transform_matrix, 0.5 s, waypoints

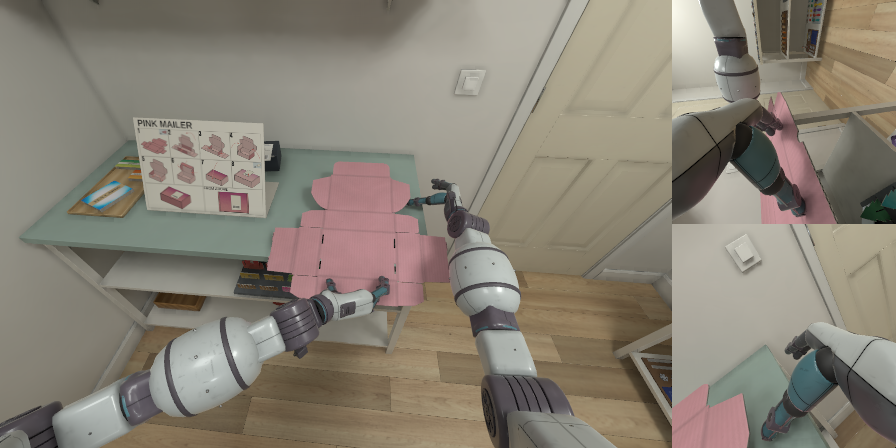R 963 -226 831, 61 67 -43, 75 -66 4, 119, tips 21 -14 152, 30 130 153, 6 131 154. L 584 -4 802, 85 -2 -52, -1 100 -5, 119, tips 21 14 152, 30 -130 153, 6 -130 155. Base. Head 6 47. Camera 172 9 1484, 68 7 -73, 10 -99 0
right matrix: 0.261 0.749 0.609 0.963 0.345 -0.662 0.666 -0.226 0.902 0.036 -0.431 0.831; gripper: 0.119; thumb: 0.021 -0.014 0.152; index: 0.030 0.130 0.153; middle: 0.006 0.131 0.154
left matrix: -0.521 -0.014 0.854 0.584 -0.053 0.998 -0.016 -0.004 -0.852 -0.053 -0.521 0.802; gripper: 0.119; thumb: 0.021 0.014 0.152; index: 0.030 -0.130 0.153; middle: 0.006 -0.130 0.155
base: 0.000 0.000 0.000
head: 0.101 0.818

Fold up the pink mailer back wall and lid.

right matrix: 0.174 0.839 0.516 0.992 0.390 -0.539 0.746 -0.172 0.904 0.071 -0.421 0.831; index: 0.030 0.130 0.154; middle: 0.006 0.130 0.155
left matrix: -0.522 -0.014 0.853 0.585 -0.054 0.998 -0.017 -0.004 -0.851 -0.055 -0.522 0.803; thumb: 0.022 0.014 0.152; index: 0.030 -0.130 0.154; middle: 0.006 -0.129 0.155
